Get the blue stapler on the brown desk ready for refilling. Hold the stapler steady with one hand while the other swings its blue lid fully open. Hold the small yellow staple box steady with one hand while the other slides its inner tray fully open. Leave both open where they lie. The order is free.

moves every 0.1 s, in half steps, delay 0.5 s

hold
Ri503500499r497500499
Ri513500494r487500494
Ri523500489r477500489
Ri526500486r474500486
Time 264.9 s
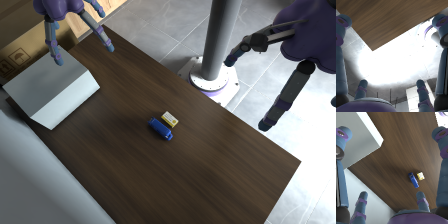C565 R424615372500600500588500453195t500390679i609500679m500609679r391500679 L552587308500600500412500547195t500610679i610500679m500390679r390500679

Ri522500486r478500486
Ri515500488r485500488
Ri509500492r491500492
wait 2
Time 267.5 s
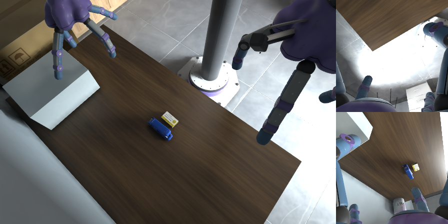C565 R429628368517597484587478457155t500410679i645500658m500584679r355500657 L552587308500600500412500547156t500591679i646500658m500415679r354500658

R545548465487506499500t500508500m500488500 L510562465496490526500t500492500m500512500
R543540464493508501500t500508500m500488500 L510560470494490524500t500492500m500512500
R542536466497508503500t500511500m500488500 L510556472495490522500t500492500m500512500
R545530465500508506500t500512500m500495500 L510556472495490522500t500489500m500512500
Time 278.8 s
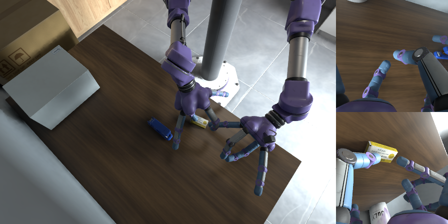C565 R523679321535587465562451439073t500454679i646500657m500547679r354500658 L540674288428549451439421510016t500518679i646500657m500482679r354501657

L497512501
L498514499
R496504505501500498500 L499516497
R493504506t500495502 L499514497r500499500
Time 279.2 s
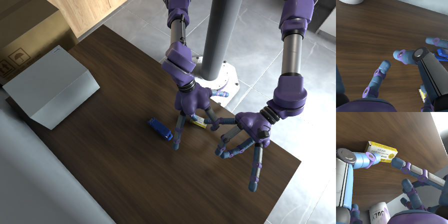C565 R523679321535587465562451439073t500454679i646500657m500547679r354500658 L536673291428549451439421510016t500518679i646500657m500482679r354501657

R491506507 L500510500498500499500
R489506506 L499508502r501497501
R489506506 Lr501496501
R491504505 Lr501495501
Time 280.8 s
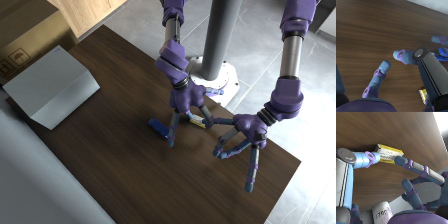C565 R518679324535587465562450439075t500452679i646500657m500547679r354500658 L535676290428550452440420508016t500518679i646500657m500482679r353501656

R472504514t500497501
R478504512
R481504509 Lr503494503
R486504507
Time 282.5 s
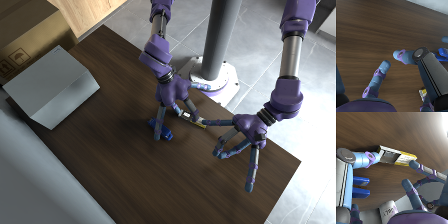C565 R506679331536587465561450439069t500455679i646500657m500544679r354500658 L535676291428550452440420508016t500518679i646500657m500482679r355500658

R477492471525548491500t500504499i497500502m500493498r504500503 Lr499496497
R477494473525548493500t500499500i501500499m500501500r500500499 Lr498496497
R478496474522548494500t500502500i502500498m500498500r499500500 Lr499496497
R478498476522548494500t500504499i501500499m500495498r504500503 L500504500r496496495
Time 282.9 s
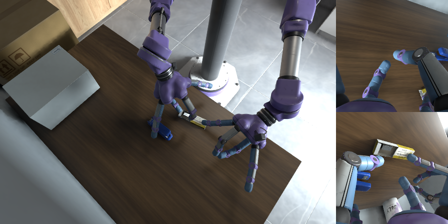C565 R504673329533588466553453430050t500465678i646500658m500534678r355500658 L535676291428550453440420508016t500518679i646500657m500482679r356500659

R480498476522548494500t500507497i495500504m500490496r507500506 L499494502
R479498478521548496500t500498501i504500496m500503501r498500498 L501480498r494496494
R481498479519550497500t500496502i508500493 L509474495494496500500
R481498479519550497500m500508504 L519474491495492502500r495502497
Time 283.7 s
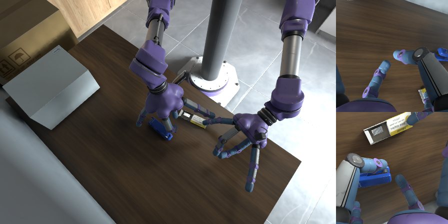C565 R494671319523595478485481403035t500471677i638500664m500526676r359500661 L535673290428550451439421509016t500518679i646500657m500482679r358496659

R489510489510532502500 L543506479497480507500
R493510495506518502500 L521506491497490503500
R496508498
hold
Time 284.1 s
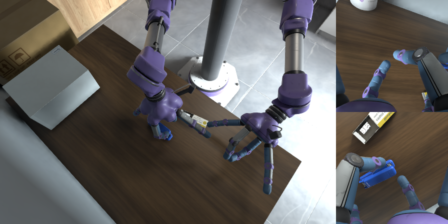C565 R490671315517597483449494414044t500468679i645500658m500532679r353500657 L546668285434544439443418502016t500518679i646500657m500482679r353500656

hold
hold
R500512500
R500522500t500505500m500495500
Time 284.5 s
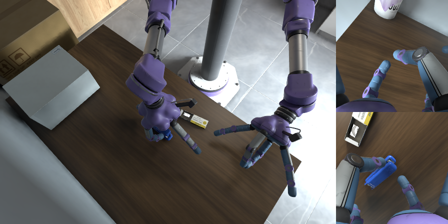C565 R488673313514598487432500427044t500468679i646500658m500532679r354500657 L555669281440540431447415497016t500518679i646500657m500482679r354500657

R500526500t500504498i499500501m500493497r501500501
R500524500t500504500i500500499m500495500r501500500
R500518500t500505498i498500501m500493497r501500501
R500510500t500501501i501500499m500500501r499500499
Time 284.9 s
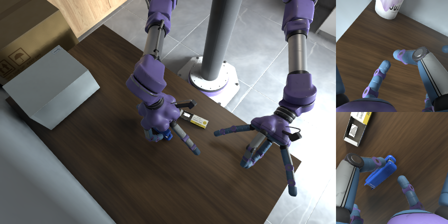C565 R488674313514598487432500427044t500468679i646500658m500532679r354500657 L555669281440540431447415497016t500518679i646500657m500482679r354500657

R500506500t500504498i499500501m500493497r499500499
Rt500498501i501500499m500503501r497500497
hold
Rt500503502m500498502r497500497
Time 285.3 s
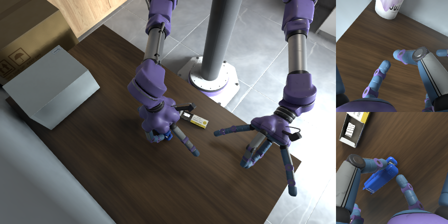C565 R488679313514598487432500426033t500474678i644500658m500526678r357500660 L555669281440540431447415497016t500518679i646500657m500482679r354500657

Rt500502500m500500501
Rt500505497i499500502m500492496r499500499
Rt500505500i501500500m500495500r496500497
Rt500503501m500497501
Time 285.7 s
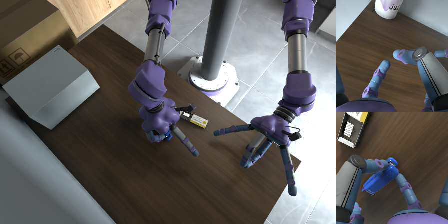C565 R488680313514598487432500426031t500474678i645500658m500525678r357500660 L555669281440540431447415497016t500518679i646500657m500482679r354500657

Rt500501499i499500501m500497499r497500497
R500500500t500507494i495500504m500488492r503500502
Rt500512491i491500507m500481487r508500506
Ri492500506m500483489r508500506
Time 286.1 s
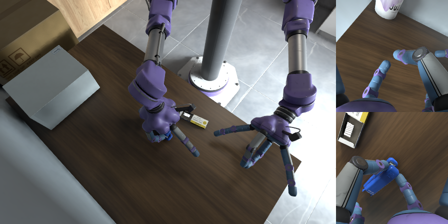C565 R488680313514598487432500426024t500478678i646500658m500522677r358500661 L555669281440540431447415497016t500518679i646500657m500482679r354500657

Rt500513493i492500506m500483490r508500506
Rt500513494i492500506r508500506
Ri492500505m500483491r508500505
Ri492500505r508500505
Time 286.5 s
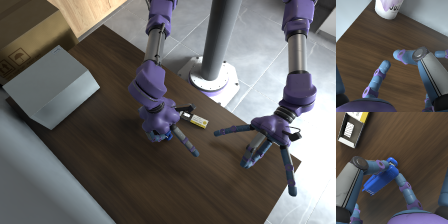C565 R488680313514598487432500426022t500478677i641500661m500520677r358500661 L555669281440540431447415497016t500518679i646500657m500482679r354500657

R502498501i492500505r508500505
R515496500501496498500i492500505r508500505
R533496499501492498500i491500505m500482490r509500505
R557496498500488500500i493500504r509500504
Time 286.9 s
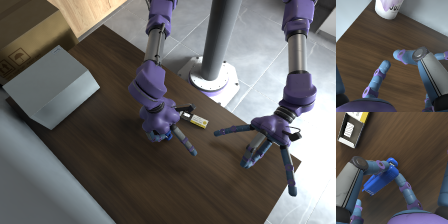C565 R488680313514598487432500426021t500479677i632500668m500520677r368500668 L555669281440540431447415497016t500518679i646500657m500482679r354500657

R574498500500486500500
R581498499500484500500i496500501r504500502
R581500499500484500500 L498502499
R574502498500486500500 L483512495
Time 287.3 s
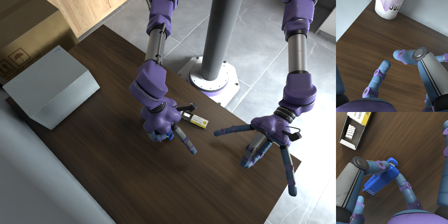C565 R491679313515598488434501425021t500479677i622500674m500520677r378500674 L555669281440540431447415497016t500518679i646500657m500482679r354500657

R565504499500488500500 L466520493502500501500
R546502499500490500500 L459522494
R526502500 L467516495
R511500500 L482510497
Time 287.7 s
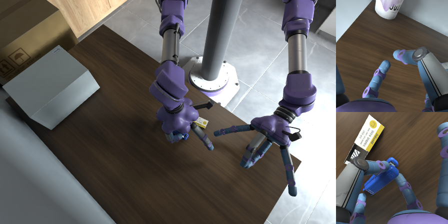C565 R508679313516598489443500418021t500479677i616500677m500520677r384500677 L554670281440540431447415497016t500518679i646500657m500482679r354500657

R503500499
hold
hold
R500500500 L488504504
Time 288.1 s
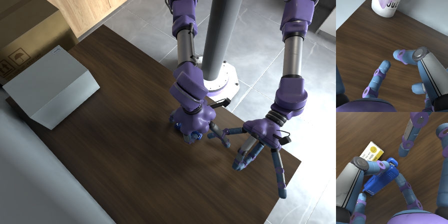C565 R518680313516598490449500414021t500479677i616500676m500520677r384500677 L547673279440540431448415496016t500518679i646500657m500482679r354500657

R500500500500498500500 L477506508
L476504510
L484502508
L491502505
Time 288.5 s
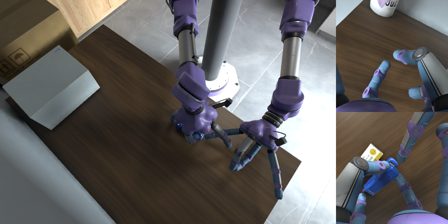C565 R518680312517598491449500414021t500479677i616500676m500520677r384500677 L547674279440540431448415496016t500518679i646500657m500482679r354500657

L495504502r499500500
L498508499
L500508500r501501501
L500514500r500501500
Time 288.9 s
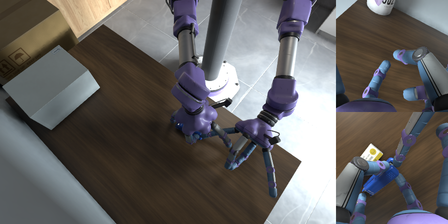C565 R518680312517598491450500413021t500479677i616500676m500520677r384500677 L542675281440540431448415496016t500518679i646500657m500482679r354500657

L501518498r499500499
Lr497498497
Lr497496497
Lr499495499
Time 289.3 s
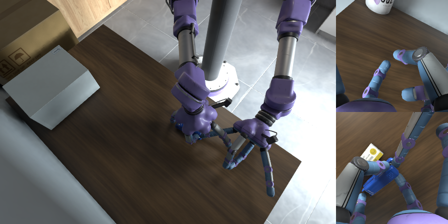C565 R518680312517598491450500413021t500479677i616500676m500520677r384500677 L542676281440540431448415496016t500518679i646500657m500482679r354500657

Lr497495498
Lr497494497
R500496500 Lr498494498
R499490502 Lr501494500
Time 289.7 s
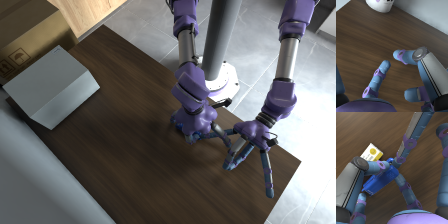C565 R518680312517598491450500413021t500479677i616500676m500520677r384500677 L542678280439540432449414495016t500518679i646500657m500482679r354504658

R497484503 Lr501494501
R495480502498500499500 L498508504493500495500r502493501
R495480502 Lr502493502
R495482502 Lr502493501
R497488501501500498500 Lr503493502
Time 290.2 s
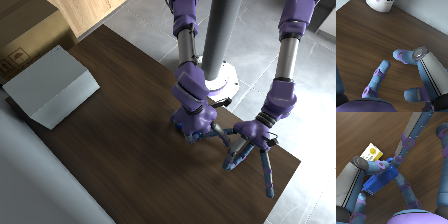C565 R518680313517598491450500413021t500479677i616500676m499520677r384500677 L542677280439540432449414494016t500518679i646500657m500482679r353502656

Ri500500501m502482490 Lr502493502
Lr501493501
R500500500 Lr501492501
R498498499 Lr502492502
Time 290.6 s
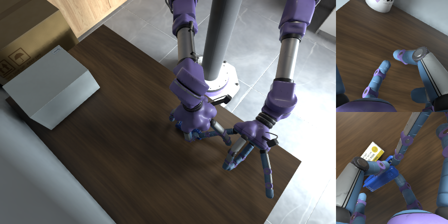C565 R517676313517598490450499413021t500479678i616500676m499520677r384500677 L542677280438540433450414495016t500518679i646500657m500482679r353501657

R495490502
R491478507
R483470510 Lr500493500
R475466513499500497500 Lr500493500
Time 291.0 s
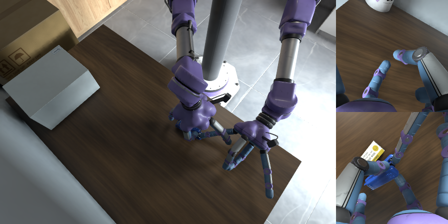C565 R517675313518598490450500413021t500479678i616500677m499520677r384500677 L542677280438540433450414494016t500518679i646500657m500482679r354501657

R469466517
R463466521
R458472524
R452480526 Lr500493499
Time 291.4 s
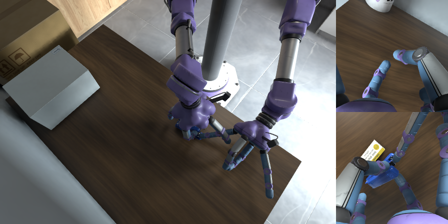C565 R515671314518598489450500413021t500479677i616500677m500520677r384500677 L542677280438540433450414494016t500518679i646500657m500482679r354500658

R450488527502500501500
R449496529503500503500 Lr502493501
R449502529505500504500 Lr503493502
R452512528505500504500
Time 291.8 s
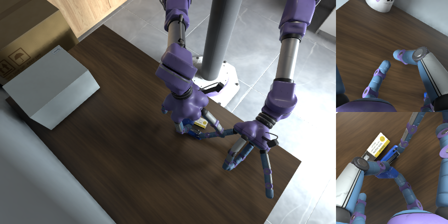C565 R509664319519598488450499414020t500480677i616500677m500519677r384500677 L542677280438540432450414494016t500518679i646500657m500482679r353500657

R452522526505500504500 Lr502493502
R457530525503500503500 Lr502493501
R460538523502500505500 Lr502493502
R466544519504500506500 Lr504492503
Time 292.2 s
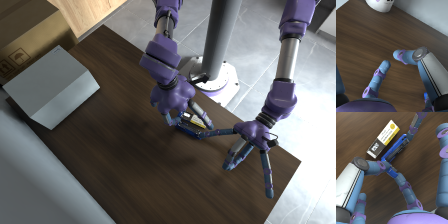C565 R498662325517598489450499414019t500480677i616500677m501519677r384500677 L542677280438540432450414494016t500518679i646500657m500482679r353500656

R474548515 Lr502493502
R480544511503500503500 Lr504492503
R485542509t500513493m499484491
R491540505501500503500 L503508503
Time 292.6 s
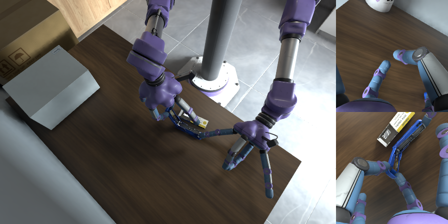C565 R488667330515599491450500414018t500480677i616500677m501518676r384500677 L542677280438540432450414494016t500518679i646500657m500482679r354500657

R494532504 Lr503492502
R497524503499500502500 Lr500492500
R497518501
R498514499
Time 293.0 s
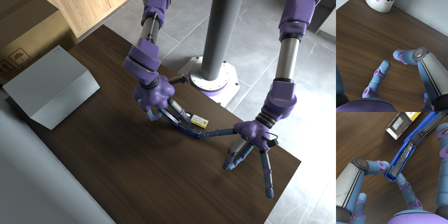C565 R483676333512599494450501414020t500479678i616500677m501520677r384500677 L542677280438540432450414494016t500518679i646500657m500482679r355500658

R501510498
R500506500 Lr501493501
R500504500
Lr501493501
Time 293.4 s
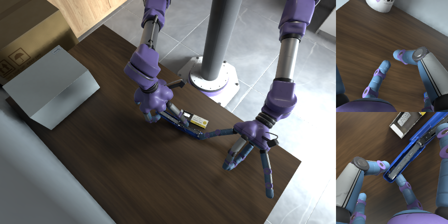C565 R481683334511599494450500414021t500479678i616500677m500520677r384500677 L542677280438540432450413494016t500518679i646500657m500482679r356500659

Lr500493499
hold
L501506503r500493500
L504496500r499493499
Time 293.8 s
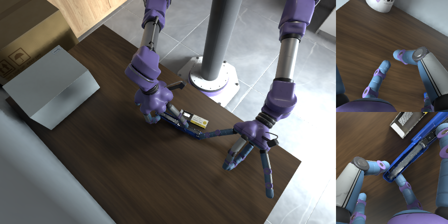C565 R481684334511599494450500414021t500479678i616500677m500520677r384500677 L542677280438540432450414494016t500518679i646500657m500482679r354500658

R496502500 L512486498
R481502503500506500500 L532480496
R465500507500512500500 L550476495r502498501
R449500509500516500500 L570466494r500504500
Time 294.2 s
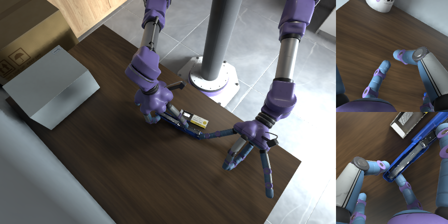C565 R481685334511599494450500414021t500479678i616500677m500520677r384500677 L542677280439540432450414494016t500518679i646500657m500482679r355500658

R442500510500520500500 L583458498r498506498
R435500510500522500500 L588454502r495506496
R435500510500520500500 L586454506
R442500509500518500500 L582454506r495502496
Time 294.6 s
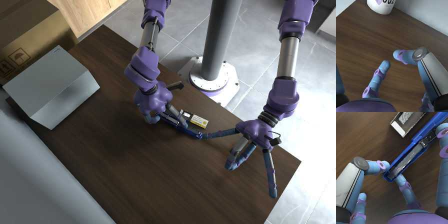C565 R479685335511599494447500415021t500479678i616500677m501520677r384500677 L546674280439540431448415496016t500518679i646500657m500482679r355493658

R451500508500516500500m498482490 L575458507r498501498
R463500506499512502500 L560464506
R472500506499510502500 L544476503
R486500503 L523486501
